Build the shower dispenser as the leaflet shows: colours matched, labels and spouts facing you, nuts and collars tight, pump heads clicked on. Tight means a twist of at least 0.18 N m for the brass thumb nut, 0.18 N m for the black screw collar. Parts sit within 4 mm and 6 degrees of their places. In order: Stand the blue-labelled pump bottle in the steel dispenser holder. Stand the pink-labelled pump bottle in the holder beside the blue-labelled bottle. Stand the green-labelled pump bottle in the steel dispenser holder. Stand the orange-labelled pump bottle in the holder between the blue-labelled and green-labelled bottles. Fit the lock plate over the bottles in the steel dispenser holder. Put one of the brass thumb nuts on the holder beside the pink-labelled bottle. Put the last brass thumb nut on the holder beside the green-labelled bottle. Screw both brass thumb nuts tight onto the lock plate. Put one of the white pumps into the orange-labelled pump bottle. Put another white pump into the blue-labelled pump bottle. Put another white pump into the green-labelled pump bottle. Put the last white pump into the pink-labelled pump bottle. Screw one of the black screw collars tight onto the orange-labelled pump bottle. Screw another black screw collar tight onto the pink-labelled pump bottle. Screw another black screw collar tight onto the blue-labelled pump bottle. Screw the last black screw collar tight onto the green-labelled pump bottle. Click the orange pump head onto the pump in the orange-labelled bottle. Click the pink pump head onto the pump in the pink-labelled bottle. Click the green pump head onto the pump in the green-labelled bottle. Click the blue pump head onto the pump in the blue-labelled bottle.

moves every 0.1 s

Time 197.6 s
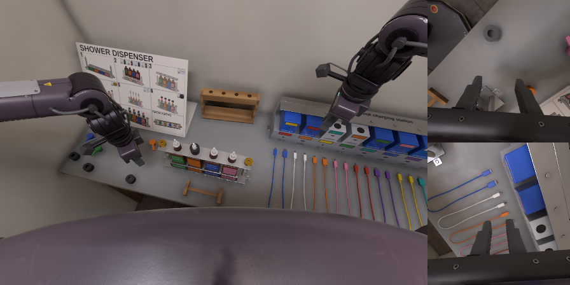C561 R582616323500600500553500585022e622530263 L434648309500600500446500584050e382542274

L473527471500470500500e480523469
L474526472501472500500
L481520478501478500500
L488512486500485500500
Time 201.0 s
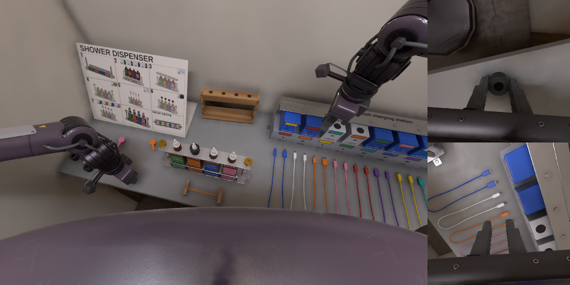C561 R582616323500600500553500585022e622530263 L423666298500600500414500551031e375553262

L507472505500488500500
L515465511500478500500
L521461516500471500500
L525461519499468501500
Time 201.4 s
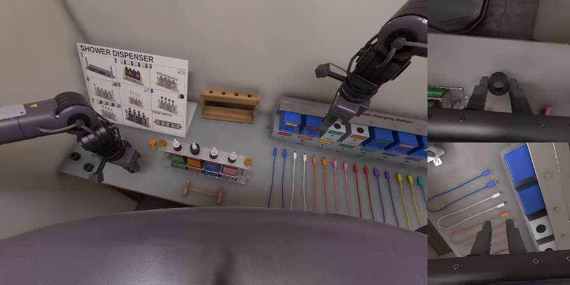C561 R582616323500600500553500585022e622530264 L430650304500600501402500517031e376550264

L526462520499468501500
L526462520500468500500e515485525
L529465519500468500500e520477529
L534470518500468500500e529472534
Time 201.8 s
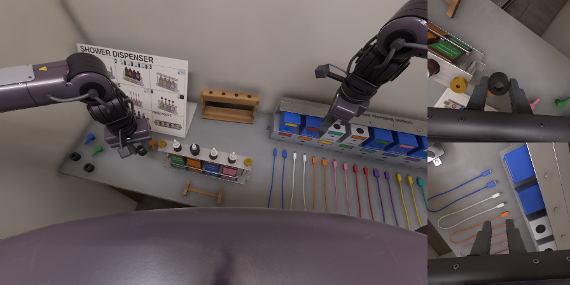C561 R582616323500600500553500585022e622530264 L443634313500600500405500469031e383543275

L538474517500468500500e534468533
L541476515500468500500e537468530
L543479513500467500500e537478527
L545484509500467500500e539483525
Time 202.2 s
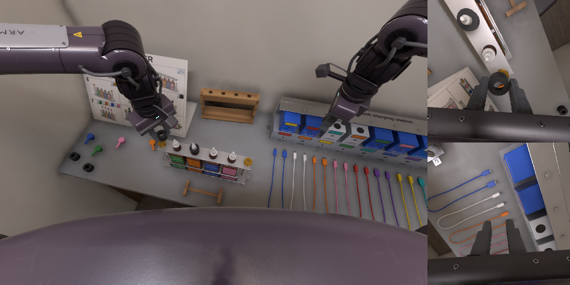C561 R582616323500600500553500585022e622530263 L462624320499600500432499427031e398530288

L546491504501468500500e539490523
L548496497501468499500e541495521
L549499491500468499500e540495518
L548499489500468500500e541501517
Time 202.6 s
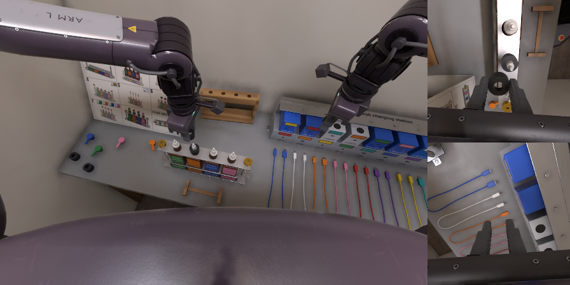C561 R582616323500600500553500585022e622530263 L484623319499600500474500403031e416526297

L547500486500468500500e540506515
L545500481500468499500e541500510
L543499478501468499500e539500507
L541499477501469500500e541499504
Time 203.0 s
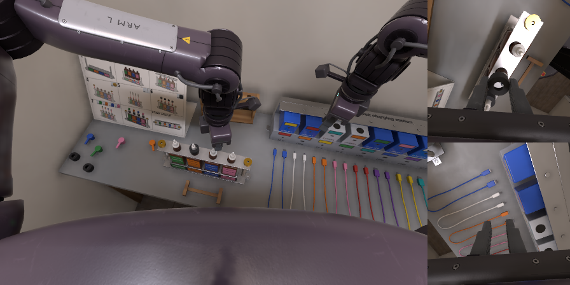C561 R581616323500600500553500585022e622530263 L504623311500600500523500403031e434527302

L535499479500474500500e537497501
L525499485500481499500e524502501
L514500491500488499500e513504501
hold
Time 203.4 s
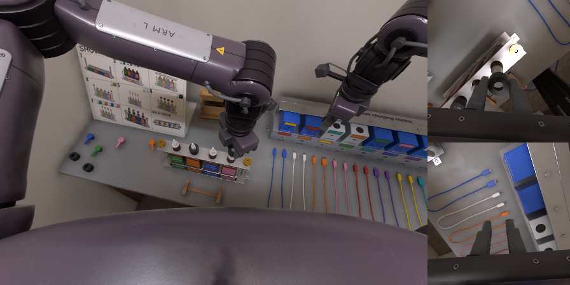C561 R581616323500600500553500585022e621530264 L514623305500600500546500411031e445526303

L499499499
hold
L499499499500500500500
L499501500
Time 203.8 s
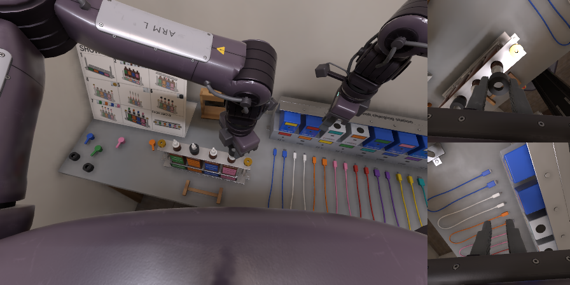C561 R581616323500600500553500585022e622530263 L514623305500600500546500411031e445526303

L499506501
L499512501
L498518499
L498519498
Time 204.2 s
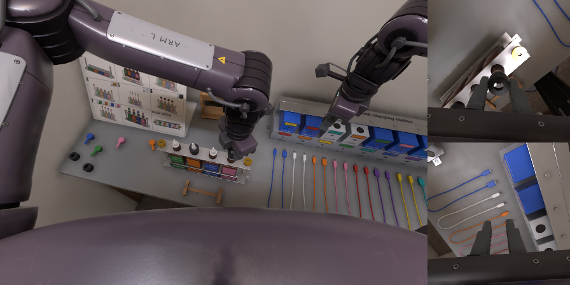C561 R581616323500600500553500585022e621530263 L514629306500600500546500411031e446529304

L499514499
L499510499
L499508499
L499505499
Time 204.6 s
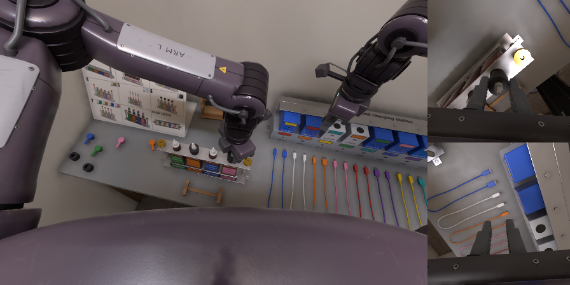C561 R581616323500600500553500585022e621530263 L514634306500600500546500411031e447533304

hold
hold
L499501498500522499492
L499501498500544499500e505488497
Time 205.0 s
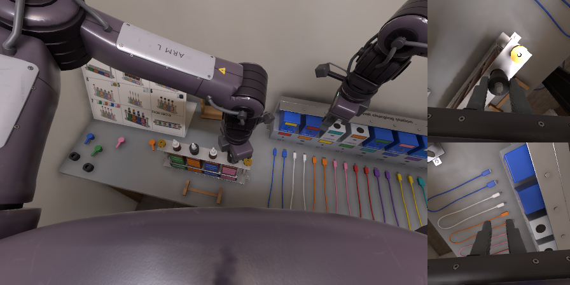C561 R581616323500600500553500585022e622530263 L514634306500600500525500403031e447532304

L499501498500551500500
L499501498500552500500e510484495
L499501498500553500500
L499501498500553500500
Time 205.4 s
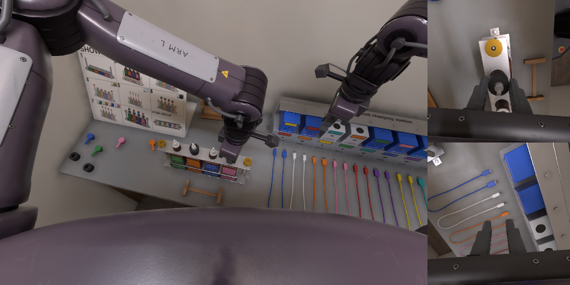C561 R581616323500600500553500585022e621530264 L514634306500600500448500415031e451525302

L499501498500552500500e511485493
L499501498500552500500
L499501498500552499500
L499501498500552499500e512485491
